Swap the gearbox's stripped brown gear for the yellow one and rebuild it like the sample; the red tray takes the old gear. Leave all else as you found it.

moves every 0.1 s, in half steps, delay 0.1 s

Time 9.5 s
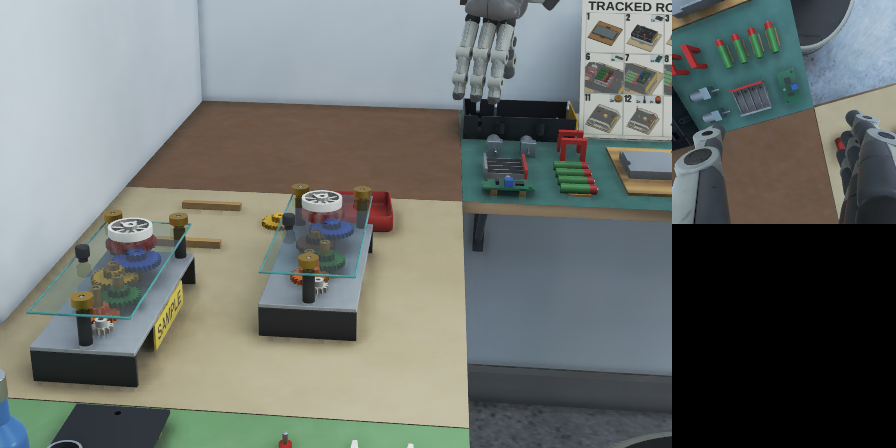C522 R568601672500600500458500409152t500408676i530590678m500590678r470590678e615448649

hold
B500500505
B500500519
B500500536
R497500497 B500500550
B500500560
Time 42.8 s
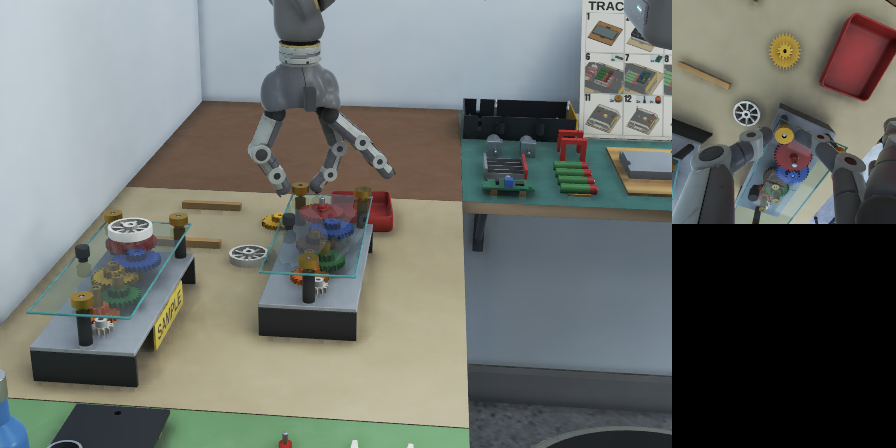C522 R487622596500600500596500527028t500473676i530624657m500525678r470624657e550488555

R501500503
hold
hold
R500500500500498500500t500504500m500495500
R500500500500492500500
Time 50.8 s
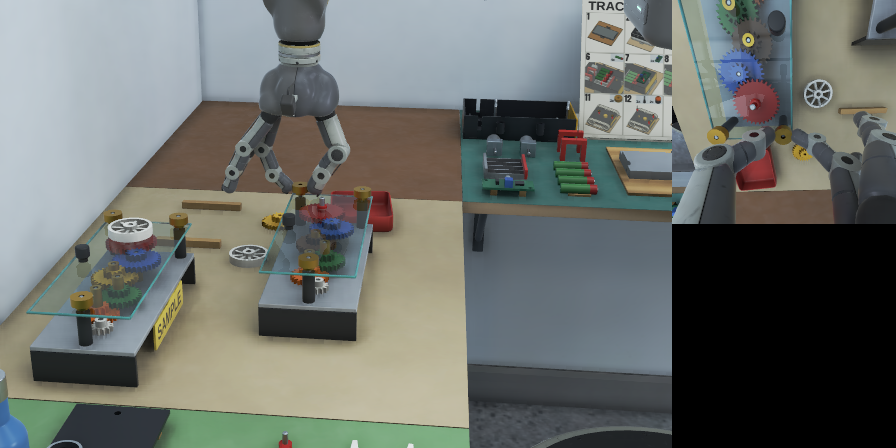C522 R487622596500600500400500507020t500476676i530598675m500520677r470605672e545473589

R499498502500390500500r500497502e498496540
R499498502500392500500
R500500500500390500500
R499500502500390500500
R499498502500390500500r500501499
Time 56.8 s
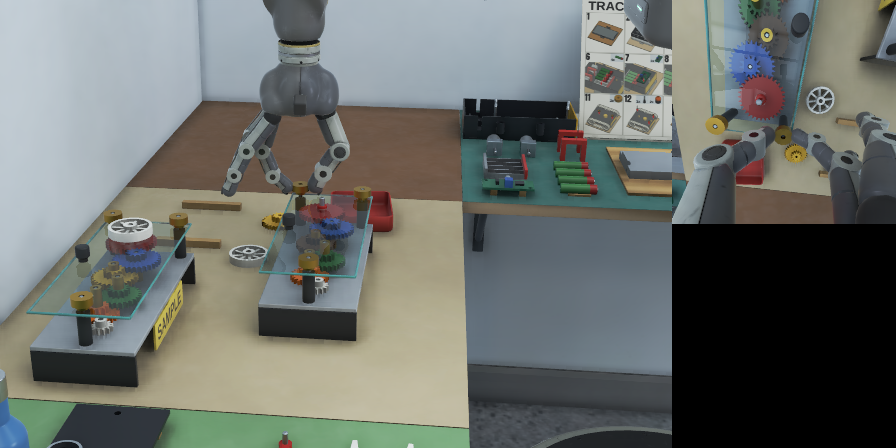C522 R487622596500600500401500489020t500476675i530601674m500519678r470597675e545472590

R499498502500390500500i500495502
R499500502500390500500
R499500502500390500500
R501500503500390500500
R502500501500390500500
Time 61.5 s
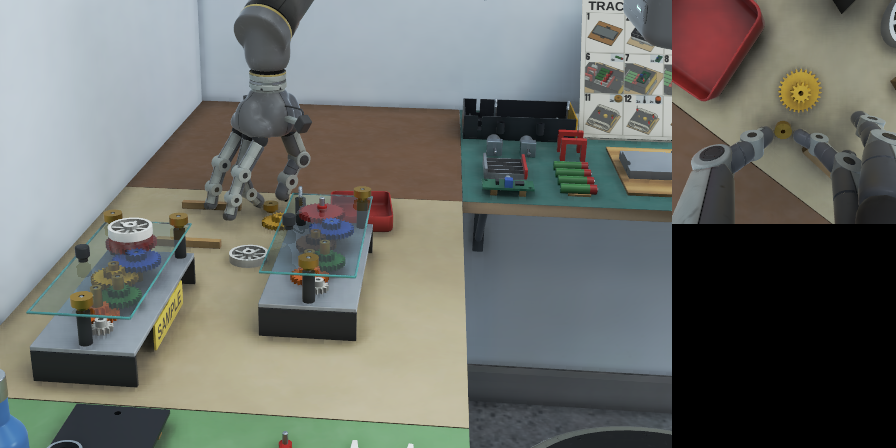C522 R473641638500600500420500440026t500474675i530595676m500523678r470595676e537498624

R535460458500604500500i500520488r500517491
R545464446500608500500i500518488m500501500r500516490
R549466442499608497500i500513490r500513491
R550468440499608497500t500499501i500509493r500512491
R550468440499606497500i500506495r500509493e519456409
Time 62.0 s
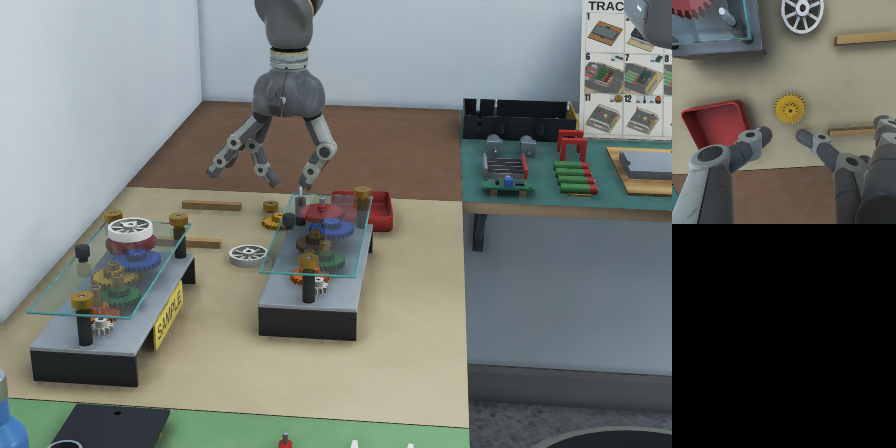C522 R483630627499600500405499531031t500472675i530618662m500526678r470615664e540482607

R552468440501606498500e523462408
R550468440501606498500e528464412
R549468442498606499500e533468412
R549468442498606499500e538472410
R550468440501606498500e542476411
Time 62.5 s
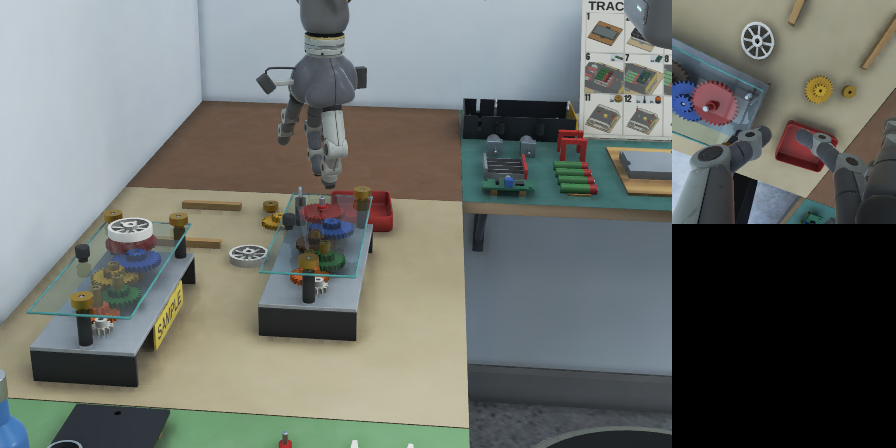C522 R497621610499600500479500598032t500471676i530624657m500526678r470624657e547471583

R548470441501606498500e544482410
R545478446501604498500
R534498461499594497500
R520518475498578499500
R508518490501546498500
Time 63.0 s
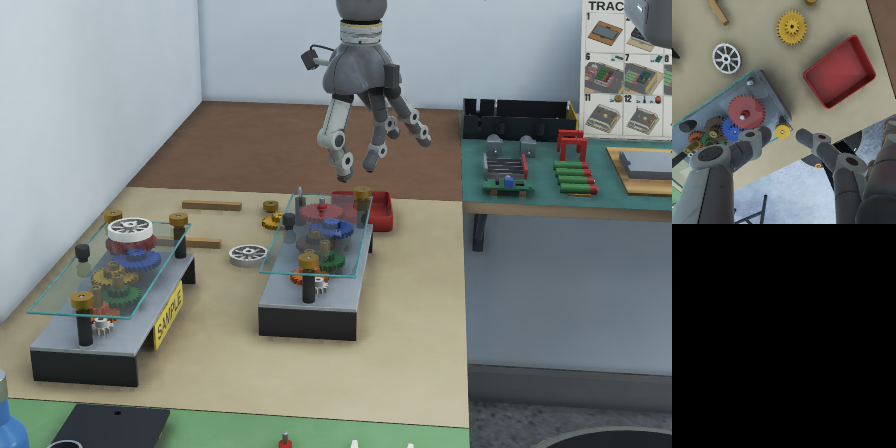C522 R509615596499600500571501571032t500471676i530624657m500526678r470624657e558467561

hold
R500500500500500500500
hold
hold
R502512501t500502500m500499500
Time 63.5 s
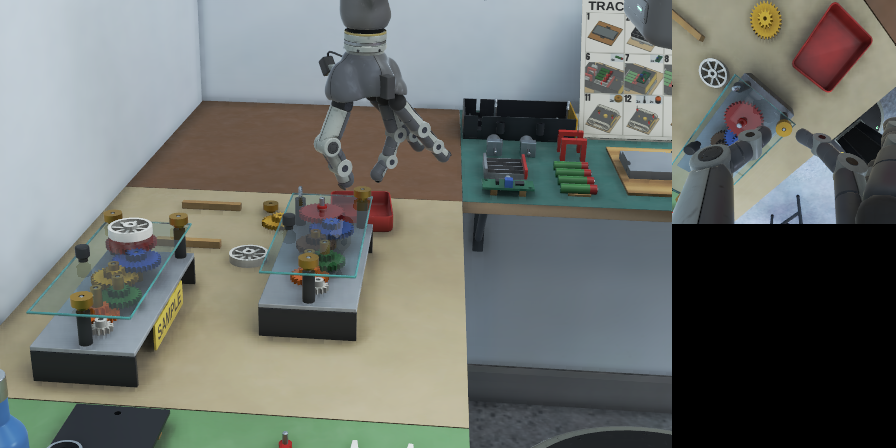C522 R510617594500600500584500555032t500471676i530624657m500526678r470624657e558470557

R502522501t500505499i500498501m500495499r500499501
R502522501t500501500i500501500m500499500r500500499
R500516500t500501500
R500510500
Rr500505496
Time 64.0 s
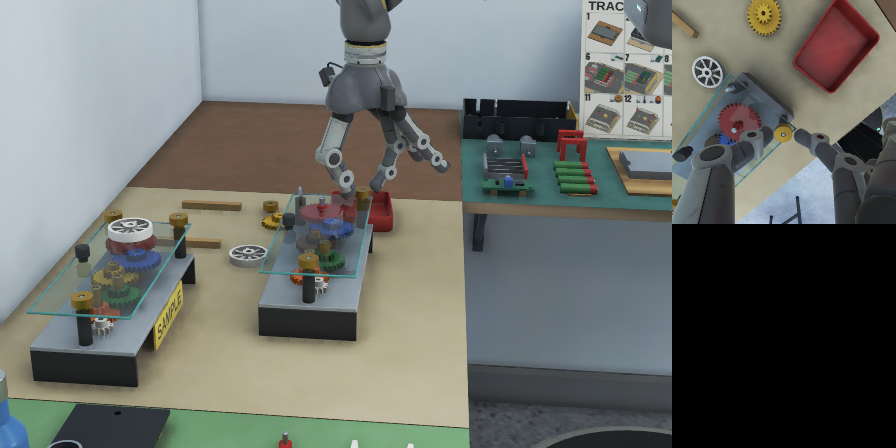C522 R511622594500600500584500555028t500473676i530624657m500525678r470621661e556473557

Rr500505496
hold
Rt500505500m500496500
R500500500500498500500m500495500
R500500500500494500500t500505500
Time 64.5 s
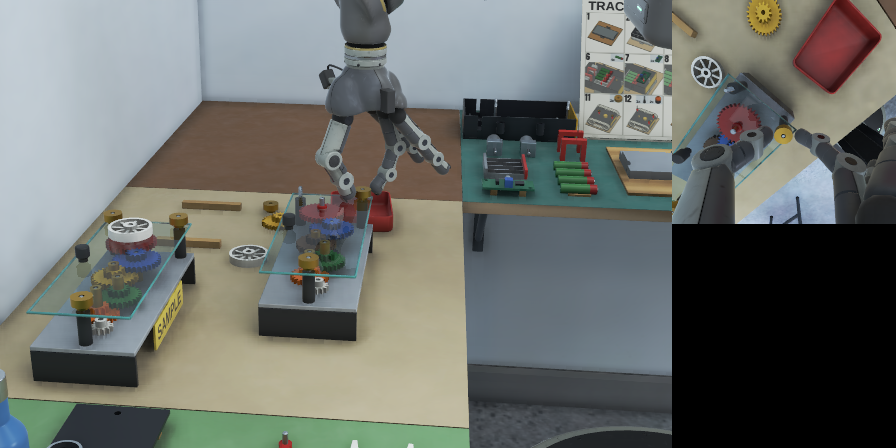C522 R511622594500600500584500555028t500474676i530625657m500525678r470624657e556473558

R502500501500480500500t500500499m500495500
R502500501500462500500t500503499i500499501m500497499r500499501
R499500502500430500500t500504498i500494505m500495498r500496503
R499500502500402500500t500506498i500493506r500494505
R500498500500390500500i500492506r500493506
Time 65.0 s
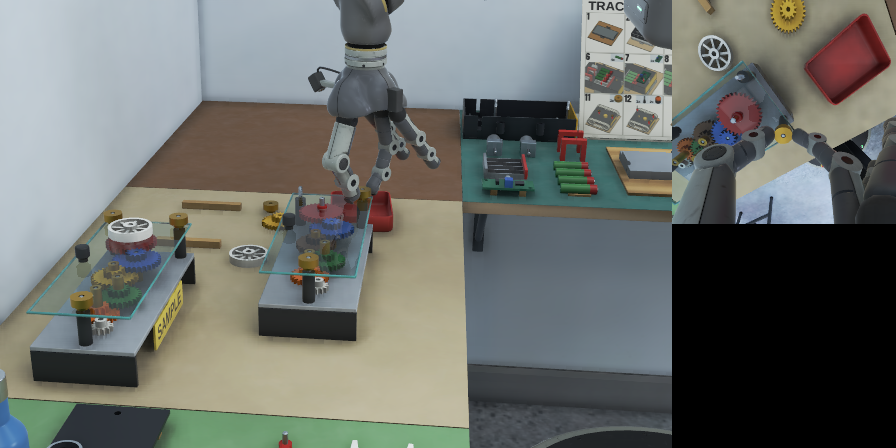C522 R511622594500600500562500579022t500475676i530624658m500521678r470624658e555471562

R502498501500388500500t500505499i500492506r500492506
R502500501500388500500i500492506r500492506
R499500502500388500500r500495503
R499498502500388500500i500494504r500495503
R499498502500388500500r500496503
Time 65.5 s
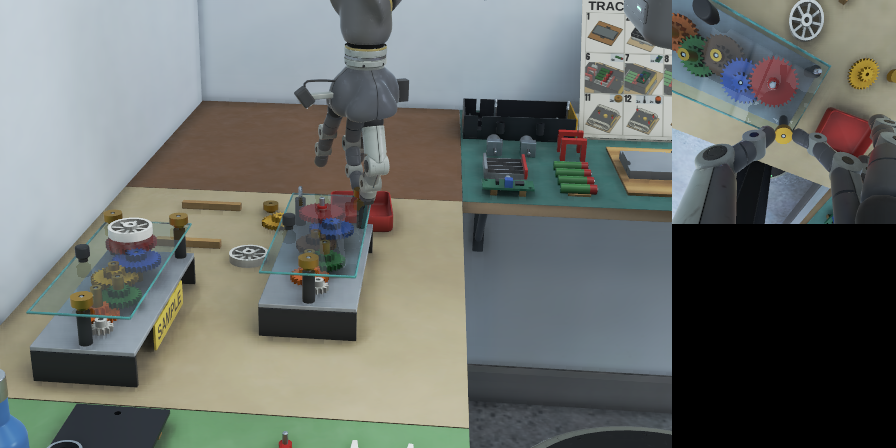C522 R510622594500600500459500591021t500476676i530612667m500521678r470613666e553465577

R499500502500388500500
R500500500501388498500
R499500502501388498500
R499500502500388500500
R499500502498390499500
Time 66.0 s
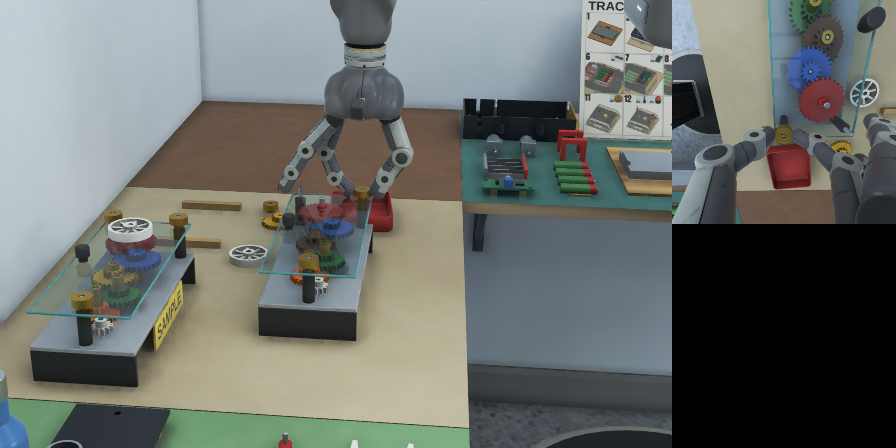C522 R510622594500600500400500506021t500476676i530608669m500521678r470609669e551463590

R500500500500390500500
R500500500500388500500
R500500500500388500500
R500500500500390500500
R502500501500390500500
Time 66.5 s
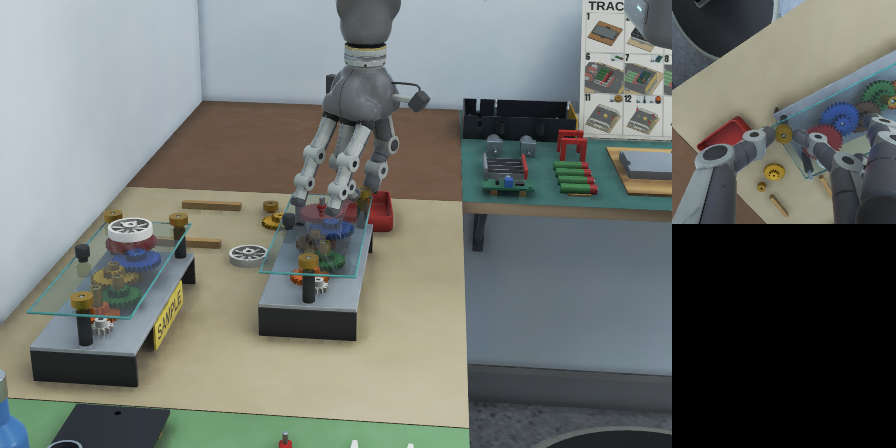C522 R510622594500600500448500414021t500476676i530608669m500521678r470609669e550463602

R502500501500388500500
R500500500500388500500
R502500501500388500500e500508534
R502500501500396500500
R500500500500436500500
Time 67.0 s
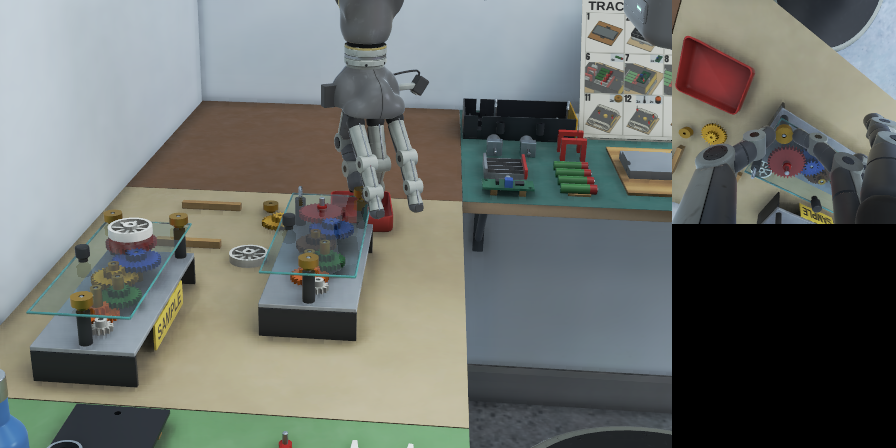C522 R511622594500600500551500414021t500477676i530608669m500521678r470609669e550464613

hold
hold
hold
R502500501500504500500t500502499m500497499
R502500501500516500500t500501500m500499500
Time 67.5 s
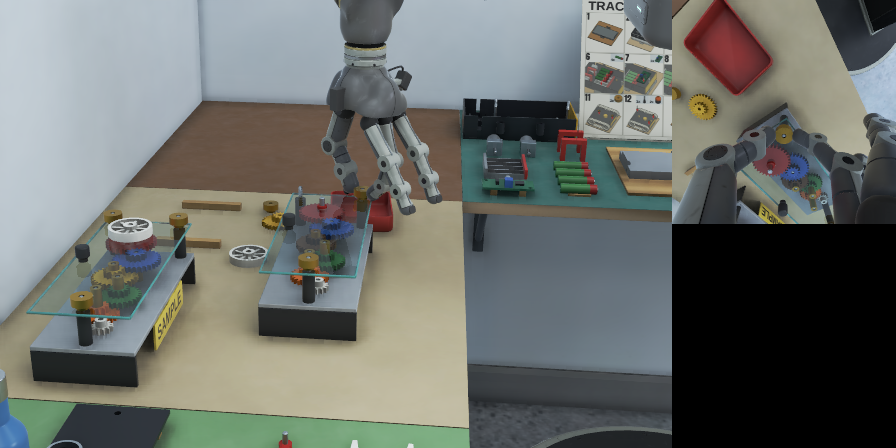C522 R510622594500600500573500432021t500477676i530608669m500521678r470609669e550465616

R500500500500556500500t500498500m500502500
R501500498500596500500t500497500m500503500
R501500498500612500500t500497500m500503500
R500500500500614500500
R500500500501614498500t500498500i500503498r500503498
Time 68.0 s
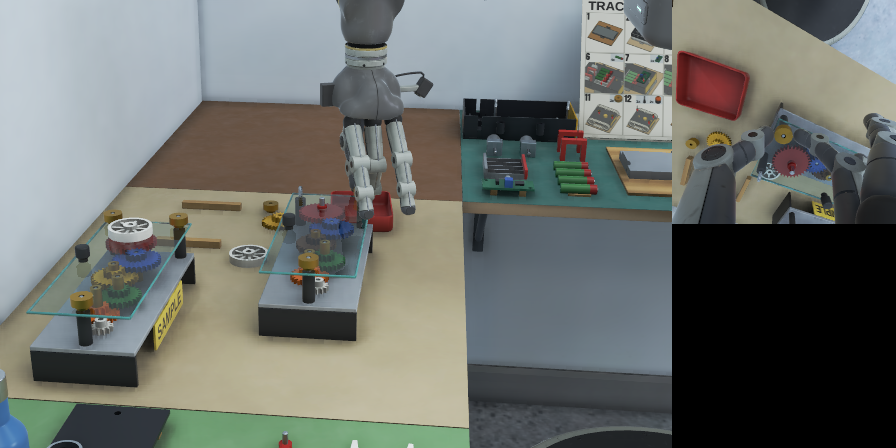C522 R511622594500600500519500402027t500474676i530608669m500524678r470609669e550464609

R500500500500614500500t500499500i500508494r500508494
R500500500500614500500i500512492r500511491
R499498502500614500500i500511492r500511491
R499498502500614500500i500508493r500509493
R500500500500614500500i500504496
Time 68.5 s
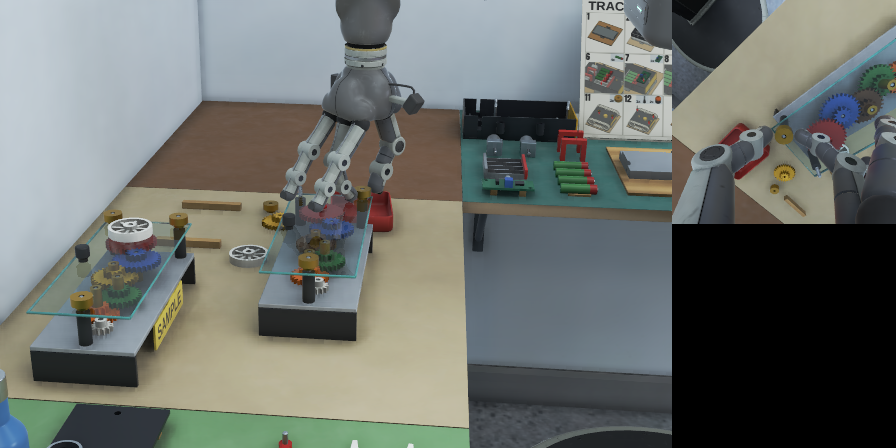C522 R510622594500600500420500439029t500473676i530620661m500525678r470618662e551463598

R500500500500614500500i500503497r500503498
R500500500500614500500i500503497
R502500501500612500500
R502500501500612500500i500506494
R500500500500614500500r500501499
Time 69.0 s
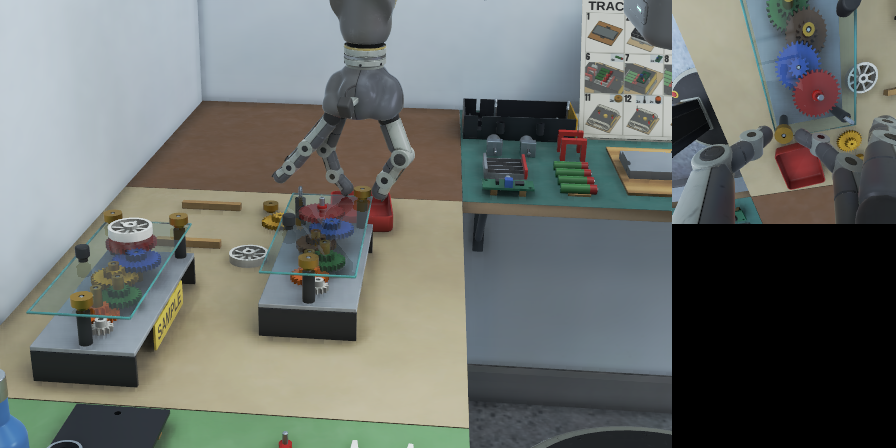C522 R511622594500600500410500544029t500473676i530617663m500525678r470624658e552463586

R500500500500614500500
R500500500500612500500e507514441
R500500500500612500500r500502498
R501500498500612500500
R502502501502614501500
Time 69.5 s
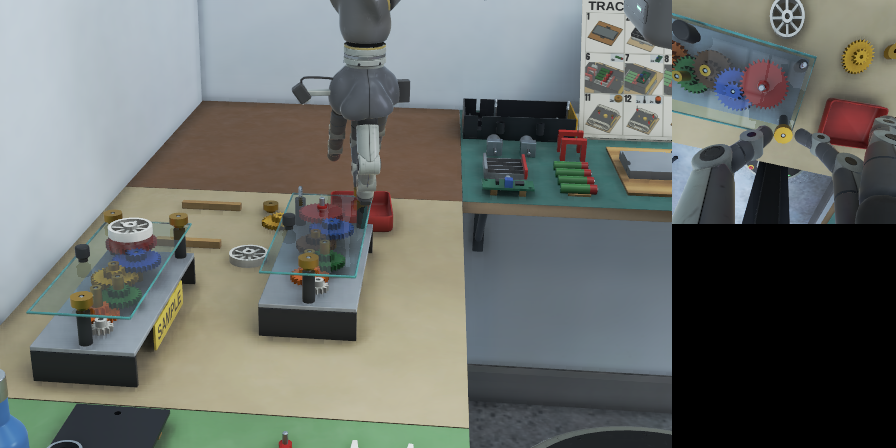C522 R511622594500600500500500600029t500473676i530619662m500525678r470623659e553467572

R502500501502614501500
R501500498500604500500
R500500500500564500500
hold
hold
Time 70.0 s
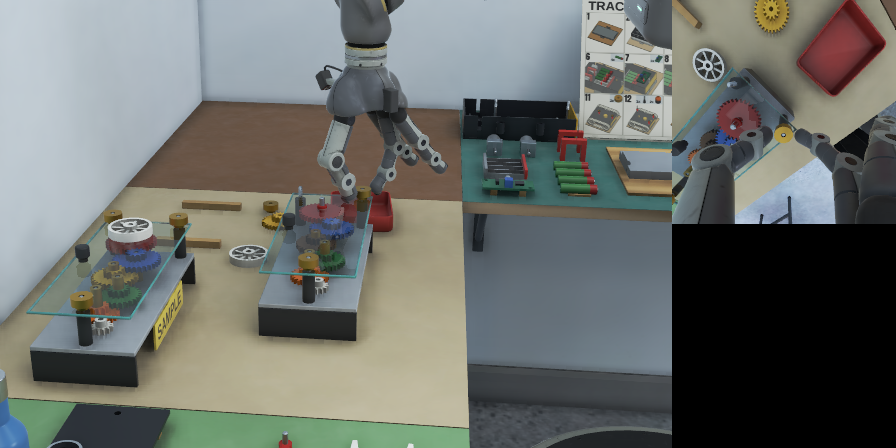C522 R511622594500600500581500559029t500473676i530619662m500525678r470623659e556473558

R500500500500498500500
Rt500505500m500496500r500502498
R500500500500498500500t500506500m500495500
R502500501500492500500m500495500
R502500501500480500500t500501499m500495500
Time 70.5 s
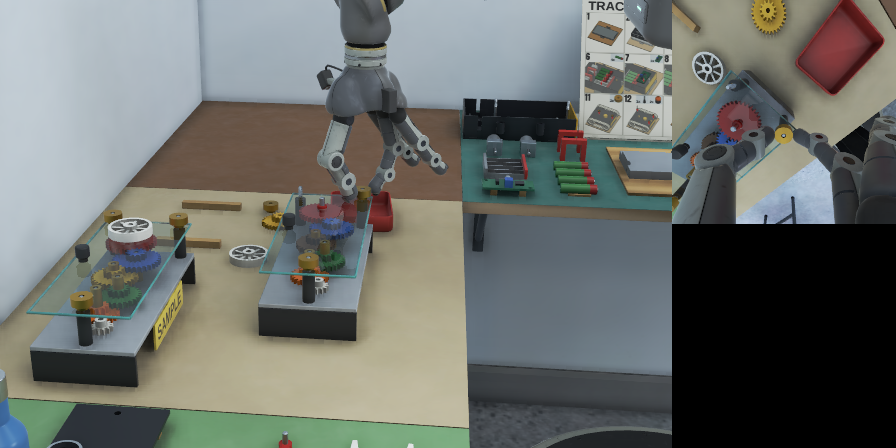C522 R511622594500600500580500560022t500476677i530619662m500522678r470622659e556473558

R502500501500462500500t500503499i500505495m500497499r500502498
R500500500500430500500t500505498i500502498m500495498r500499501
R499500502500400500500i500499500m500496498r500497503
R499500502500388500500t500506498i500499501m500495498r500496503
R499498502500386500500i500499500r500496503
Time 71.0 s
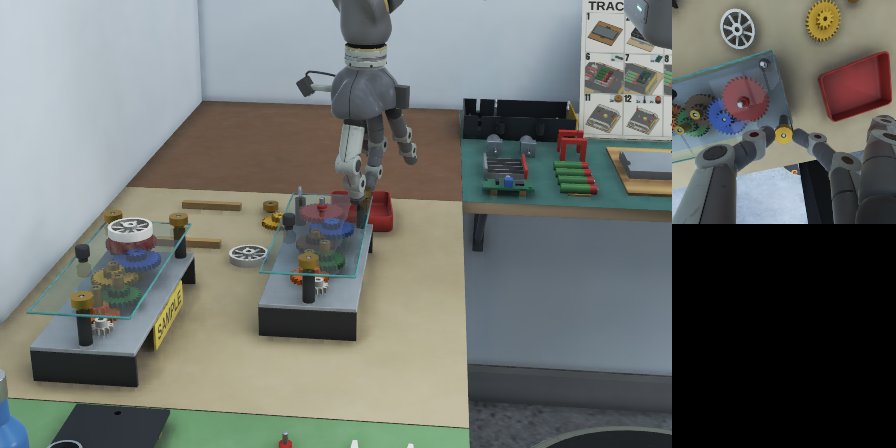C522 R511622594500600500519500598021t500476676i530615666m500521678r470619662e554468569

R499498502500386500500i500501499r500497503
R500498500500386500500r500495504
R500500500500386500500t500505499i500496503r500496503
R498500499500388500500r500499501
R498498499498386499500
